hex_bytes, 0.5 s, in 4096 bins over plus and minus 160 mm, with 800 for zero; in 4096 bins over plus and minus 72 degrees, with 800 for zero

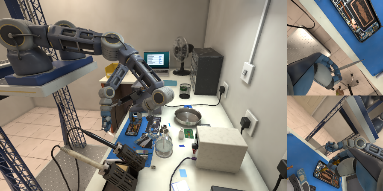R -69 422 554, -18 98 9, -87 -21 44, 0, tips 20 36 102, 20 49 106, 4 40 103, -9 32 50. L -234 492 572, -5 32 -95, 4 -95 -32, 0, tips 15 -31 90, 16 -42 92, 5 -37 57, -8 -35 51. Camera 516, -3 45 89, 100 6 0

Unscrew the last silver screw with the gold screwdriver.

7E77FA80D7FB85D64CFFF800800800800800800800800800800800800800800800800800800FFF800800800800800800800800800800800800
